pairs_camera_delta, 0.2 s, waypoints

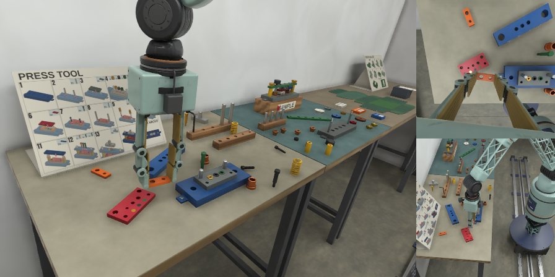R -116 81 628, -12 90 41, 84 -14 53, 55. Base. Camera 1292, 10 -90 -42

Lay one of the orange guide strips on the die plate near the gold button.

position x=+25 y=-10 z=+14 rotation rx=-2.0 ry=+16.7 rz=+7.3 grip=-10 | base forward=+0 left=+0 turn_left=+0.0
